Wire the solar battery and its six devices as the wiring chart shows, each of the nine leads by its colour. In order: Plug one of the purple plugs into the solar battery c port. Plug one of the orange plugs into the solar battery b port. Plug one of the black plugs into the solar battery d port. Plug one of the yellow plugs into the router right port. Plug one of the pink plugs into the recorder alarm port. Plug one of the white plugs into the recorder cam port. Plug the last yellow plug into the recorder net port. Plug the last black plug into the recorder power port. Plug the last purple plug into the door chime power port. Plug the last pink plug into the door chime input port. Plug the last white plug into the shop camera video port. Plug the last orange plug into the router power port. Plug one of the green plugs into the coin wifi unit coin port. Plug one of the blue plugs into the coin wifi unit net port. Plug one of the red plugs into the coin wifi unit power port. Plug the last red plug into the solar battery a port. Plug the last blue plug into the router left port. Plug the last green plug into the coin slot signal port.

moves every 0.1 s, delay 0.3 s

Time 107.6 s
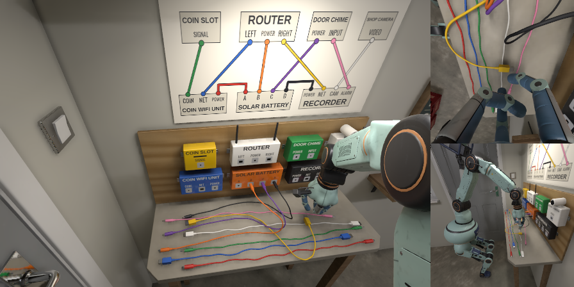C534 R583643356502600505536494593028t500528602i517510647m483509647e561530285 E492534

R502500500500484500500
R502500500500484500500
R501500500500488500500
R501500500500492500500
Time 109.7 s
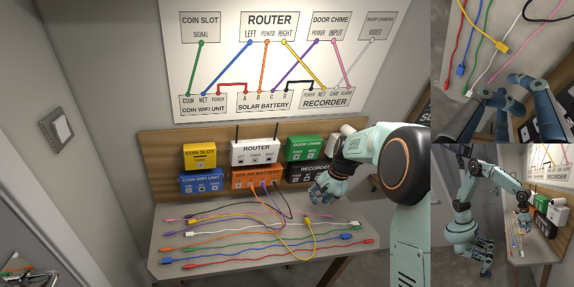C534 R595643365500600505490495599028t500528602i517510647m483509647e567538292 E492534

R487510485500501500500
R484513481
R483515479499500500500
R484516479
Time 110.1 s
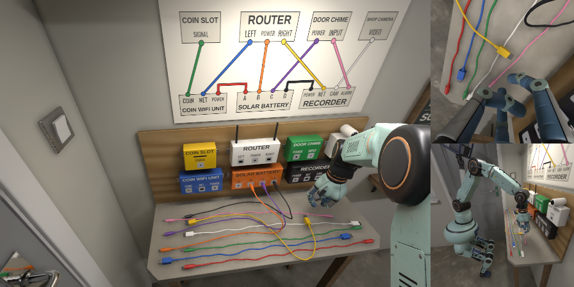C534 R592645362500600505491495599029t500528602i517510647m483509647e567537291 E492534

R487516483499500500500
R491517489
R495516493
R497514497
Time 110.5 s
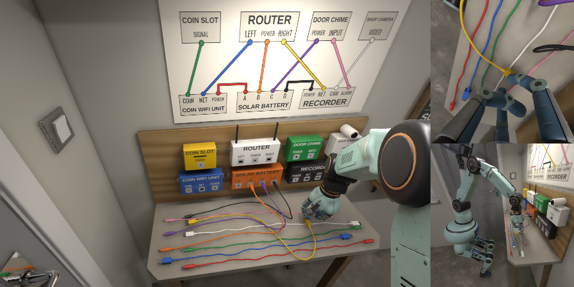C534 R585652353500600504491496600028t500528602i517510647m483509647e563533288 E492534

R499508499
hold
hold
hold
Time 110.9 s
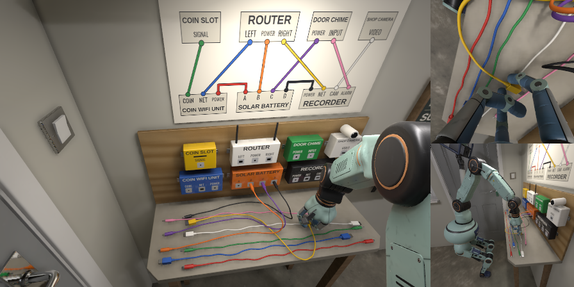C534 R583658351500600503491497600029t500528602i517510647m483509647e563535290 E492534

Ri489494497m511494497
hold
Ri489494497m511494497
Ri491495496m509495496
Ri491495496m509495496
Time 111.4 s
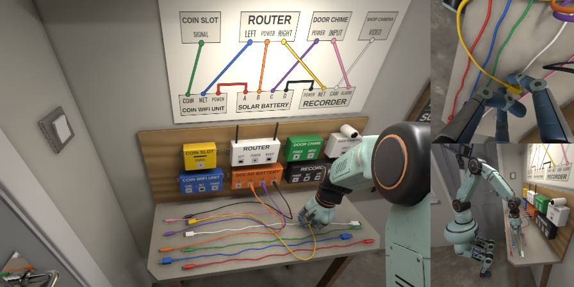C534 R583658351500600504491496600025t500528602i514509646m485508646e563535290 E492534

Ri488493493m513495493
Rt500500498i486494492m515497492
Ri484496490m518500490
Ri482499489m520502489
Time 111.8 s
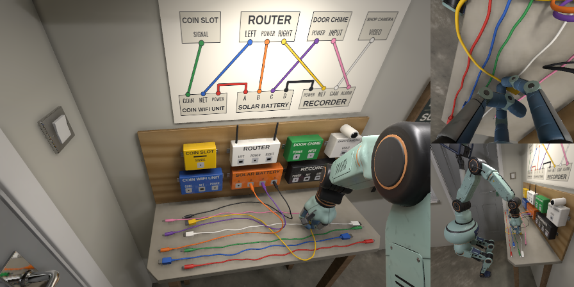C534 R583658351500600504491496600012t500528602i506502644m492501644e563535290 E492534

Ri481501489
hold
hold
hold
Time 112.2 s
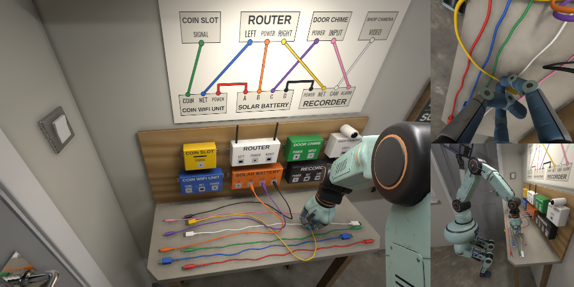C534 R583658351500600504491496600011t500528600i506500644m493500644e563535290 E492534

R500492500
R499483500
R496475501
R493469502
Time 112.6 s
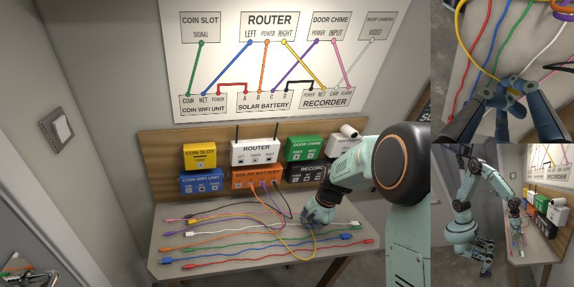C534 R583658351500600504491496600012t500528600i506502644m494502644e563535290 E492534

R486463503
R479462504499499500500
R474461505
R472462506499499501500
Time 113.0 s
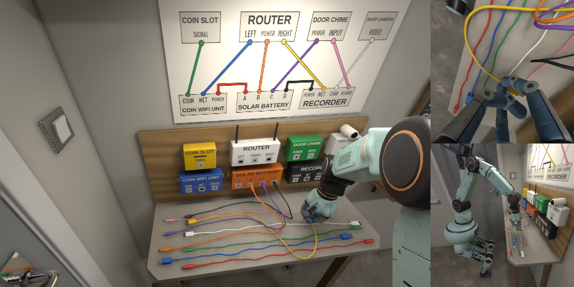C534 R582648351500600504491496600012t500528600i506503644m494502644e561530285 E492534

R471463505499499501500
R470464506499499500500
R469464506
R469465506499499501500
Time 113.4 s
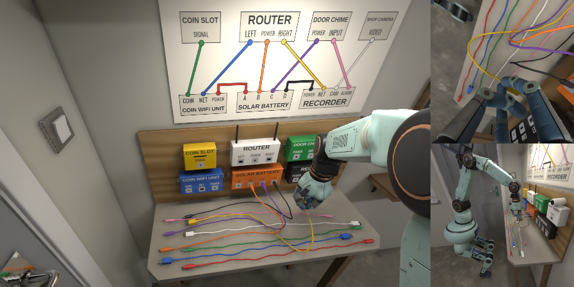C534 R571631353500600503490497599012t500528600i506503644m494502644e555524278 E492534

R469465507
R470467509499499500500
R474474517500499500500
R481484525
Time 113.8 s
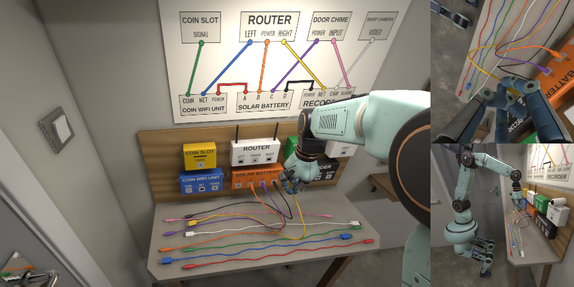C534 R558615355500600502489498599012t500528600i506503644m494502644e551521273 E492534

R489493525
R495499520i490496494m510497494
R498501511t500500501i486495491m514495491
Ri484495490m516495490
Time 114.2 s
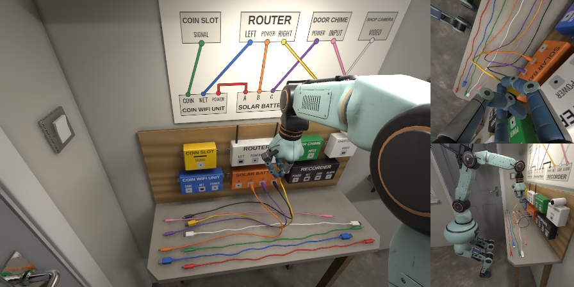C534 R547603362500600502488498599012t500528600i506503644m494502644e548523276 E492534

Rt500500502i483497490m517498490
Ri482499490m518500490
Ri481501489m520502489
R502502503500499499500
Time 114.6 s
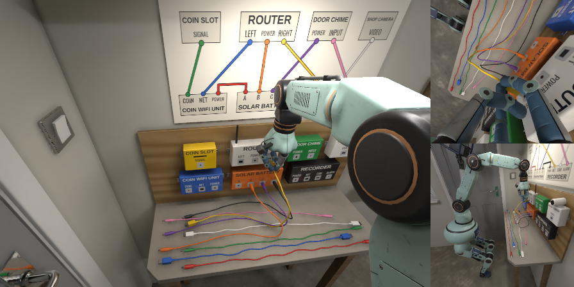C534 R545603368500600502488498599011t500528601i506500644m494500644e548526281 E492534

R503504505
R503505506500499499500
R503505505501499498500
R502504505
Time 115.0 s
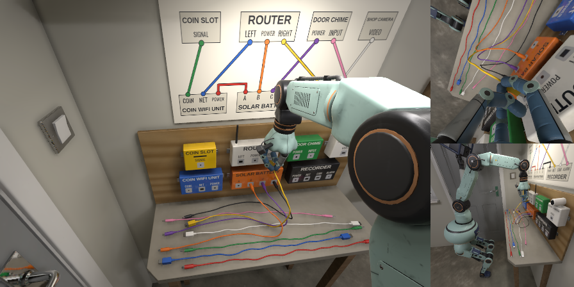C534 R545603368500600502487498599012t500528602i506503644m494502644e548527281 E492534

R502503505
R501502503
R500501501
hold
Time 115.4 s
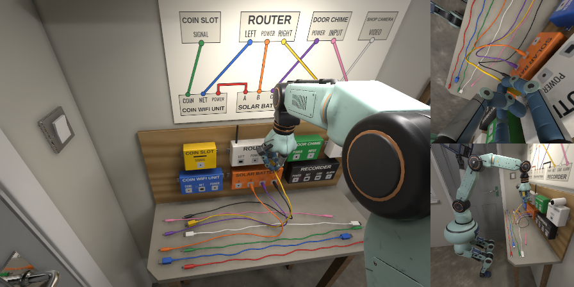C534 R547606370502600503486498599012t500528602i506503645m494503645e548528283 E492534

hold
R500500500
R500500498
R500500497
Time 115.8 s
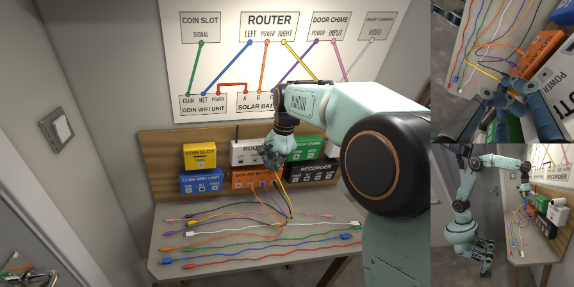C534 R547606371502600503486498599012t500528603i506503644m494503644e548529284 E492534

R500500497
hold
hold
hold
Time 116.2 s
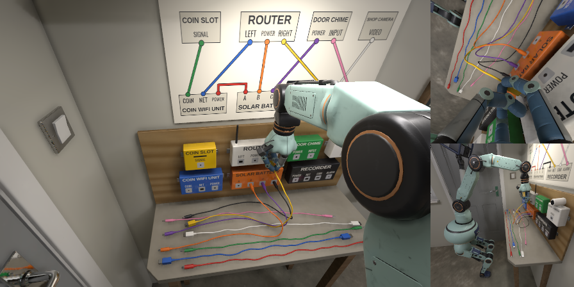C534 R547606370502600503486498599012t500528602i506503645m494503645e548528283 E492534

R501501501
R502502502
R502503504
R501502504
R500500504
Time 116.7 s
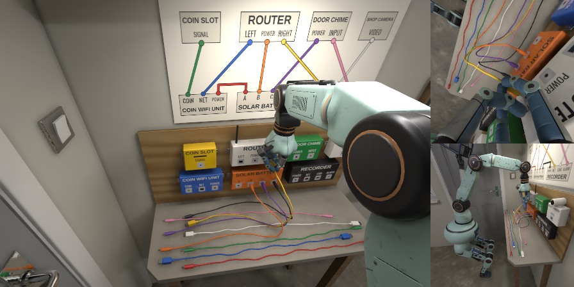C534 R547606370502600503486498599012t500528603i506503645m494503645e548528283 E492534

R499498504504500501500
R498497503509500501500
R499496502512500501500
R499496502513500502500
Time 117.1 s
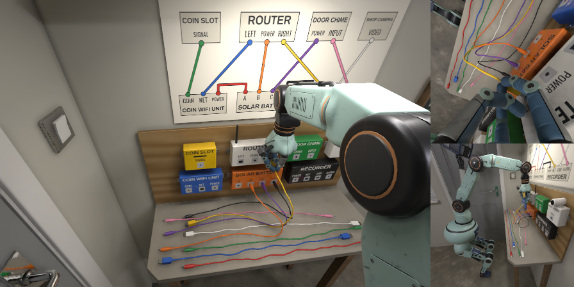C534 R548607372502600503486497599011t500528602i507502644m494501644e548529285 E492534

R499496502514500502500
R499496502514500502500
R499496504509500501500
hold
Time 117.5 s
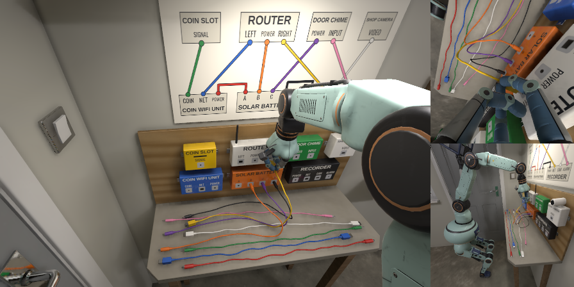C534 R547606372499598519486481597011t500528602i507500643m494499643e548524277 E492534

Rt500499498i489502497m509503497
R500500504t500499497i484504494m513505494
Ri483504494m516505493
Ri482503492m518503491
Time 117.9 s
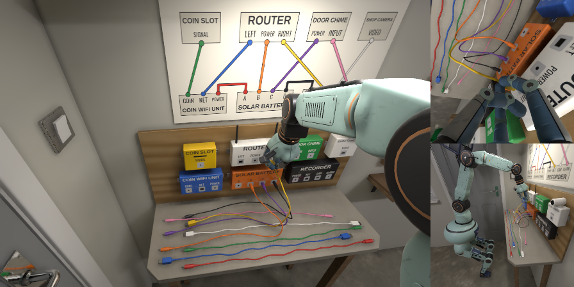C534 R547605372498596528487472595011t500528602i507498643m494498643e548520271 E492534

R500499504i481503490m520502489
R499499506t500500501i480502489
R499499506
hold
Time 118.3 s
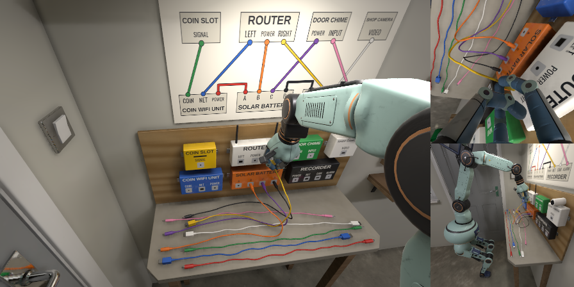C534 R547605372498596529487471595011t500527599i506497643m493497643e548520272 E492534

R500500505
hold
hold
R500499499
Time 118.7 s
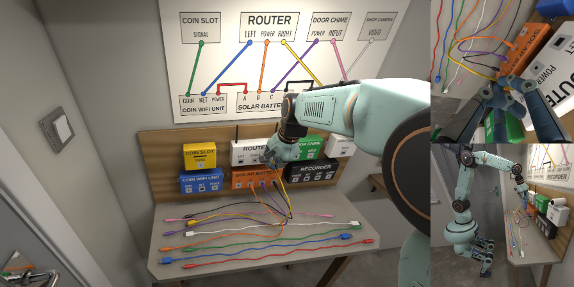C534 R547605373498596528487472595012t500527601i506496643m493496643e548521272 E492534

R501499494
R501499491499500500500
R500499491497500500500
R499499494495500500500
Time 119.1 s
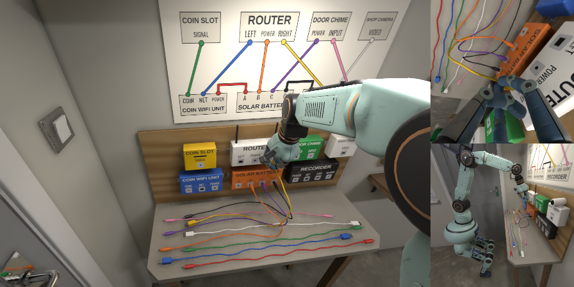C534 R547605372498596529487471595010t500527600i506498643m494498643e548520271 E492534

R498498498494500500500
R498498500493500500500
R498499500493500500500
R498499500494501500500
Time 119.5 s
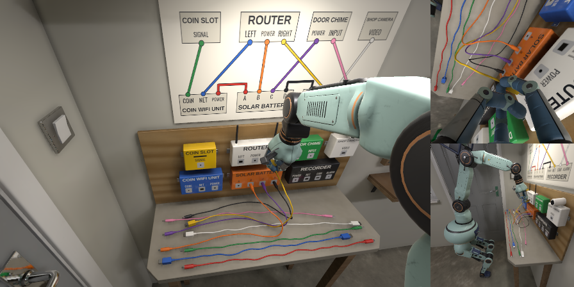C534 R547605369498597524487476596010t500527600i505501644m494501644e548520270 E492534

R498498500494501500500
R498498500493500499500
R498499501493500499500
R498499501494500500500
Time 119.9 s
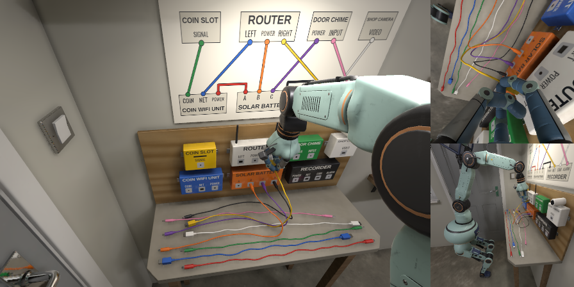C534 R546604368499599514487485598010t500527601i505501644m494501644e548522274 E492534

R498499500495500500500
R499499499497500500500
hold
hold
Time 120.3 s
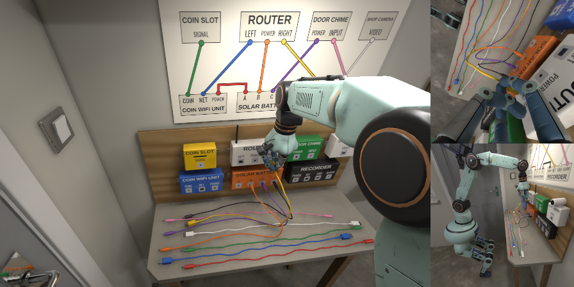C534 R545603368499600505487495599010t500527600i505501644m494501644e548525279 E492534

hold
R502500492500501500500
R504501483500502500500
R509506477500507500500
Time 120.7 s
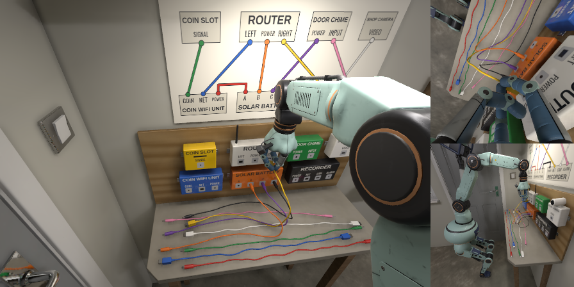C534 R545603368499600503487497599010t500527601i505501644m494501644e548526280 E492534

R514512477500512500500
R517517484500516500500
R518519492500517500500
R518521496500518500500
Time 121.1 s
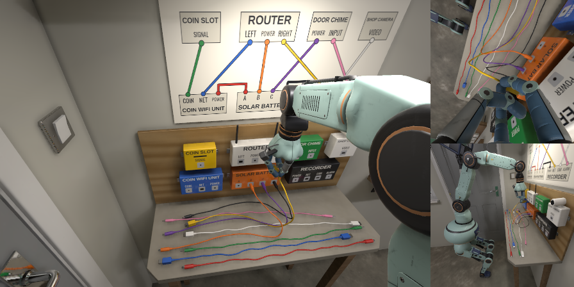C534 R548605361500600503495497600010t500527600i505501644m494501644e548523275 E492534

R517521498500518500500
R517520498500518499500
R518520498500517499500
R517521498500517500500
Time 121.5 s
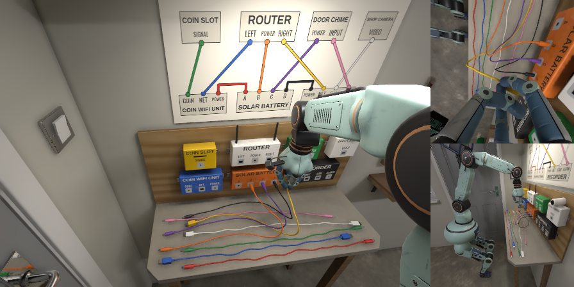C534 R556614357500600504521496598010t500527600i505501644m494501644e550521273 E492534

R517521498501518500500
R518521497501518499500
R517522497500517499500
R517524498500517500500
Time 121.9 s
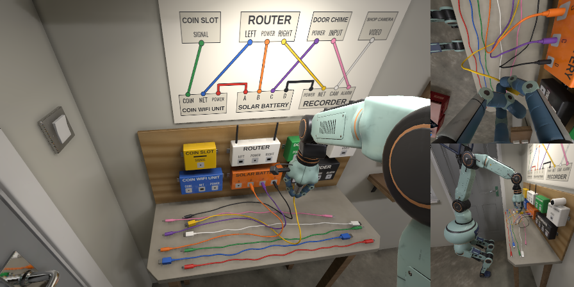C534 R563623356501600503546496588010t500527601i505501644m494501644e552523276 E492534

R518527498500518500500
R518530498500518499500
R516532498501516499500
R512534498501512499500
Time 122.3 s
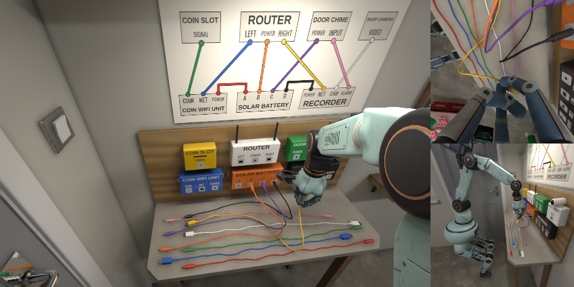C534 R571633355503600503568496573010t500527600i505501644m494501644e555525280 E492534

R509533498500509500500
R505530499500505500500
R503526499500503499500
R501522500
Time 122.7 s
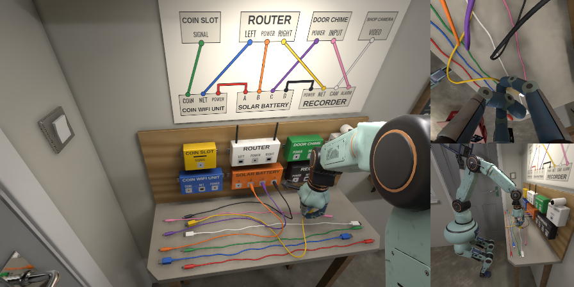C534 R577647354504600503582495557010t500527601i505501644m494501644e558530286 E492534

R500517500501500500500
R500510500
hold
hold
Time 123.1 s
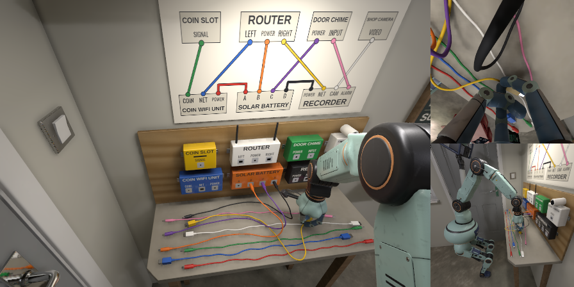C534 R579658354505600502585495553010t500527600i505501644m494501644e560536291 E492534

hold
Rt500501501i500501500m500501500
Rt500501502i507504500m493504500
hold
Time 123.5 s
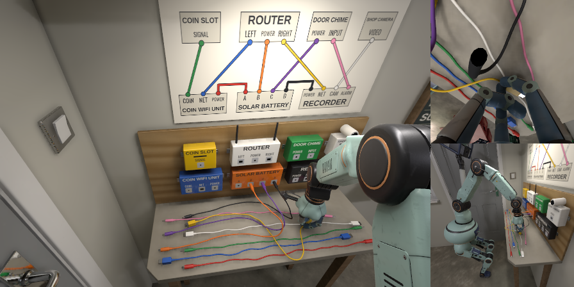C534 R579660354504600503584495553010t500527600i505501644m494501644e560537292 E492534

Rt500500498i507504499m493504499
Ri509505501m493504499
Rt500499498i506503502m492505500
Ri503502502m494504502
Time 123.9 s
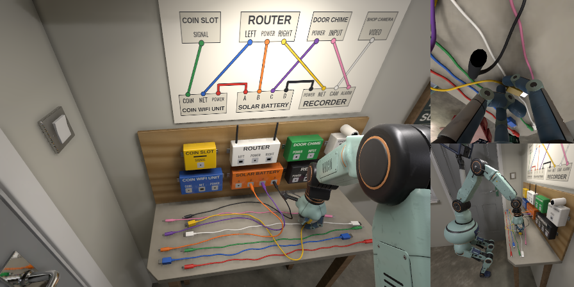C534 R579660354504600503584495553019t500528602i511504644m488504644e560537292 E492534

Rm498501502
Rt500500501i500501501m502500502
Rm503500502
Rt500501502i500501501
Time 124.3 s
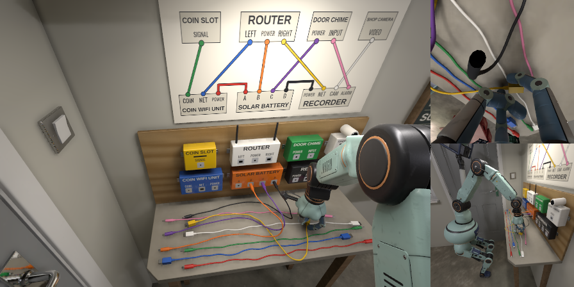C534 R579660354504600503584495553029t500528600i517508645m480509644e560537292 E492534

Rt500501502
hold
hold
R500492500
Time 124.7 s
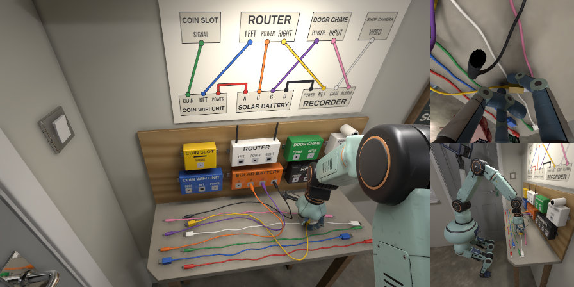C534 R579660354504600503584495553028t500528601i517509646m482509646e560537292 E492534

R500482500
R504472502500498500500
R508467505500495500500
R509471505499495500500i500501500
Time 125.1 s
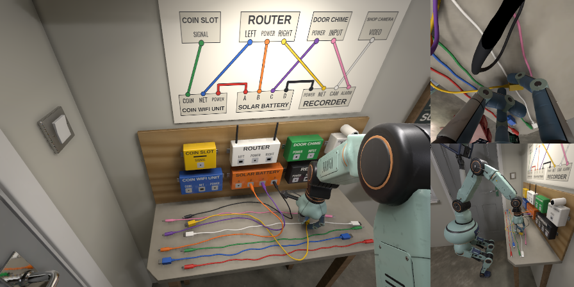C534 R579657354504600503584495553029t500529602i517509647m483509647e560536292 E492534

R507479505499496500500m500501500
R503490503
R501496501
hold
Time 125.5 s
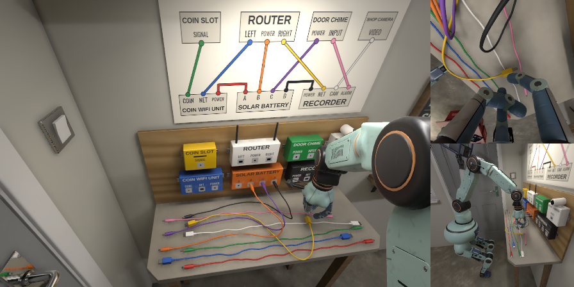C534 R582645356504600503581495558029t500529602i517509647m483509647e560531287 E492534

hold
hold
hold
hold
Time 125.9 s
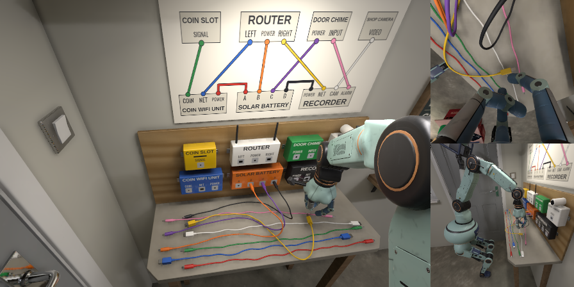C534 R582643357504600503580495559029t500529602i517510647m483510647e560531286 E492534

hold
hold
hold
hold
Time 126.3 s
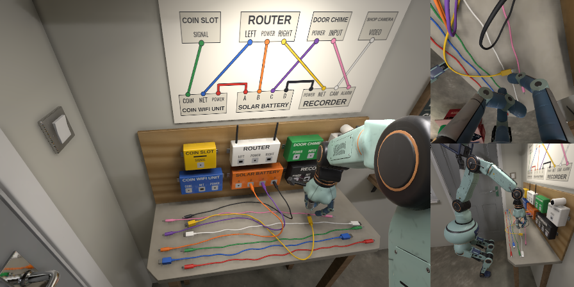C534 R582643357504600503580495559029t500529602i517510647m483510647e560531286 E492534

hold
hold
hold
hold
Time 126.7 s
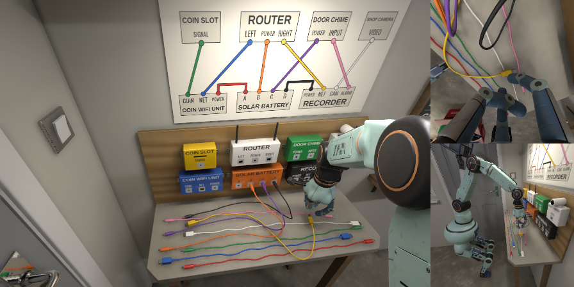C534 R582643357504600503580495559029t500529602i517510647m483510647e560531286 E492534

hold
hold
hold
hold
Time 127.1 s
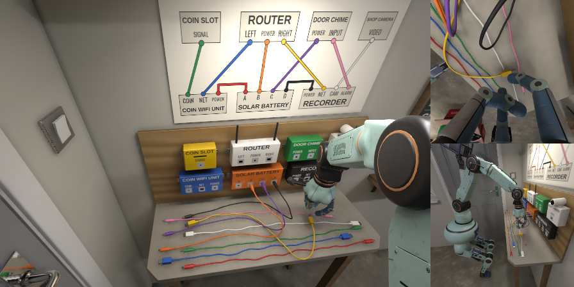C534 R582643357504600503580495559029t500529602i517510647m483510647e560531286 E492534

R501500500500497500500
R502501500501493500500
R502501500501490500500
R503500500500487500500
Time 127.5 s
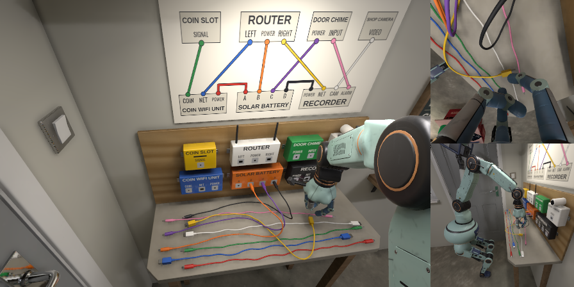C534 R582643357504600503580495560029t500529602i517510647m483510647e560531286 E492534

R504500500500484500500
R504500500500483500500
R504500500500483500500
R504500500500483500500
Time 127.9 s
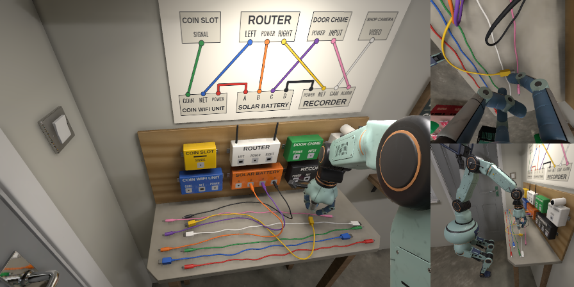C534 R583643357504600504568495573029t500529602i517510647m483510647e560531286 E492534

R504500500500484500500
R504500500500483500500
R504500500500483500500
R504500500500484500500
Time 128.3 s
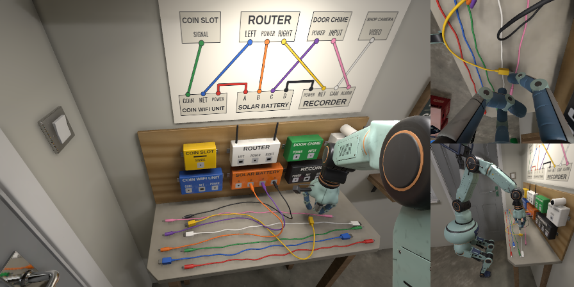C534 R585643357502600505548495588029t500529602i517510647m483510647e561531286 E492534

R504500499500484500500
R504500499500485500500
R503500500500488500500
R502500501500492500500
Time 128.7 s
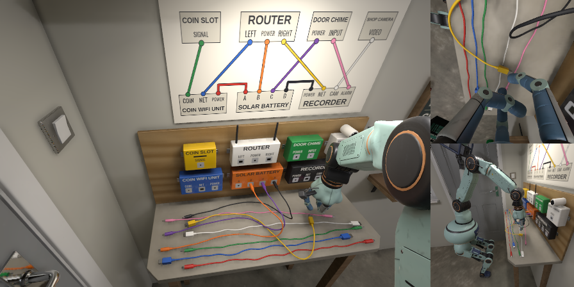C534 R587643357501600505524495597029t500529602i517510647m483510647e562531286 E492534

R501500500500496500500
hold
hold
hold
